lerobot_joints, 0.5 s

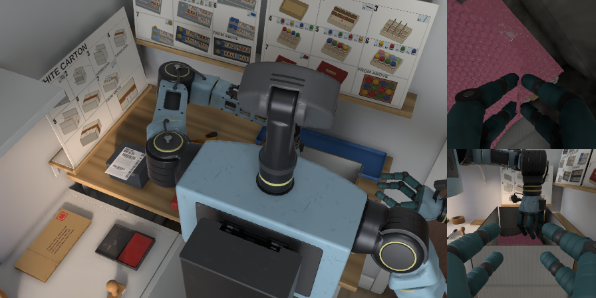R joints -21 37 19 116 130 -89 11, 324 -198 1101, -1 100 0, 100 1 0, 43, tips 19 -30 131, 19 30 131, -19 30 131, -19 -30 131. L joints 85 32 -98 120 81 -83 -44, 356 59 989, 0 0 -100, 67 75 0, 1, tips 18 7 132, 19 -10 133, -19 -10 133, -19 6 132. Torso joints 789. Base. Camera -452 -136 1993, 61 29 -74, 42 -91 -1
{"right_j1.pos": -20.5, "right_j2.pos": 36.8, "right_j3.pos": 18.7, "right_j4.pos": 115.7, "right_j5.pos": 130.4, "right_j6.pos": -88.7, "right_j7.pos": 10.7, "right_grip.pos": 39, "right_thumb_x.pos": 18.8, "right_thumb_y.pos": -29.8, "right_thumb_z.pos": 130.8, "right_index_x.pos": 18.6, "right_index_y.pos": 29.6, "right_index_z.pos": 130.8, "right_middle_x.pos": -18.6, "right_middle_y.pos": 29.7, "right_middle_z.pos": 130.6, "right_ring_x.pos": -18.6, "right_ring_y.pos": -29.5, "right_ring_z.pos": 130.8, "left_j1.pos": 85.5, "left_j2.pos": 32.5, "left_j3.pos": -98.3, "left_j4.pos": 119.7, "left_j5.pos": 81.2, "left_j6.pos": -82.7, "left_j7.pos": -43.8, "left_grip.pos": 1, "left_thumb_x.pos": 18.3, "left_thumb_y.pos": 7.0, "left_thumb_z.pos": 131.9, "left_index_x.pos": 18.6, "left_index_y.pos": -10.1, "left_index_z.pos": 133.0, "left_middle_x.pos": -18.6, "left_middle_y.pos": -9.6, "left_middle_z.pos": 133.2, "left_ring_x.pos": -18.6, "left_ring_y.pos": 5.6, "left_ring_z.pos": 131.5, "t1.pos": 788.5, "forward.pos": 0.0, "left.pos": 0.0, "turn_left.pos": 0.0}

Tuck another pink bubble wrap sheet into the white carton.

{"right_j1.pos": -20.5, "right_j2.pos": 36.8, "right_j3.pos": 18.6, "right_j4.pos": 115.7, "right_j5.pos": 130.4, "right_j6.pos": -88.7, "right_j7.pos": 10.7, "right_grip.pos": 39, "right_thumb_x.pos": 18.8, "right_thumb_y.pos": -30.0, "right_thumb_z.pos": 130.9, "right_index_x.pos": 18.6, "right_index_y.pos": 30.0, "right_index_z.pos": 130.8, "right_middle_x.pos": -18.6, "right_middle_y.pos": 30.0, "right_middle_z.pos": 130.6, "right_ring_x.pos": -18.6, "right_ring_y.pos": -29.8, "right_ring_z.pos": 130.9, "left_j1.pos": 85.5, "left_j2.pos": 32.5, "left_j3.pos": -98.3, "left_j4.pos": 119.6, "left_j5.pos": 81.2, "left_j6.pos": -82.7, "left_j7.pos": -43.8, "left_grip.pos": 100, "left_thumb_x.pos": 18.2, "left_thumb_y.pos": 66.7, "left_thumb_z.pos": 131.0, "left_index_x.pos": 18.6, "left_index_y.pos": -66.8, "left_index_z.pos": 130.8, "left_middle_x.pos": -18.6, "left_middle_y.pos": -67.1, "left_middle_z.pos": 130.4, "left_ring_x.pos": -18.6, "left_ring_y.pos": 67.6, "left_ring_z.pos": 130.7, "t1.pos": 788.5, "forward.pos": 0.0, "left.pos": 0.1, "turn_left.pos": 0.0}
